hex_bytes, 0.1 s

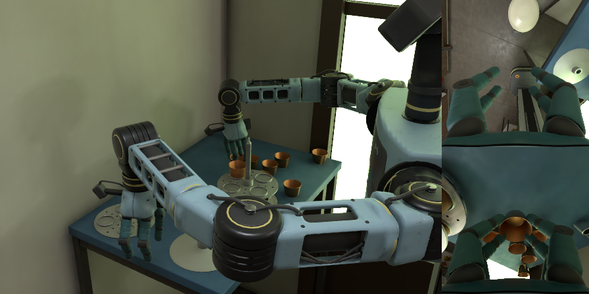R 54 751 1428, 13 99 4, -27 -1 96, 33, tips 19 -24 130, 19 25 131, -19 25 131, -19 -24 130. L -150 623 823, 0 100 0, 19 0 98, 49, tips 19 33 131, 19 -32 131, -19 -32 131, -19 32 131. Base. Camera 825, 0 45 89, 100 0 0

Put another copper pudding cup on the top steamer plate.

8AA76073B7F98057CBD8E8028118028007E87F68007E87F68008177FE800800800800800800904800800800800800800800800800800800800800800800
